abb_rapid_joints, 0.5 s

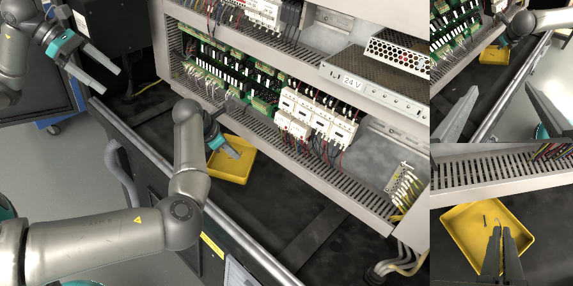R joints 74 26 -75 81 -139 83 71, 597 -125 62, 55 -17 -81, -30 -95 0, 4. L joints 52 45 -8 124 -92 98 7, 398 131 267, 46 -60 -66, -79 -62 2, 80. Torso joints 154. Camera 130 -535 686, 50 53 -69, 73 -68 2
T_ROB_R: MoveAbsJ [74.3,25.9,-74.8,81.0,-138.6,83.1,70.6], vmax, fine, tool0;
T_ROB_R: g_MoveTo 3.8;
T_ROB_L: MoveAbsJ [52.1,45.3,-8.4,124.4,-92.3,98.1,6.7], vmax, fine, tool0;
T_ROB_L: g_MoveTo 80.0;
Set_torso [153.7];

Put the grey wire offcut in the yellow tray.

T_ROB_R: MoveAbsJ [72.2,26.0,-75.2,80.3,-139.8,80.7,71.4], vmax, fine, tool0;
T_ROB_R: g_MoveTo 0.3;
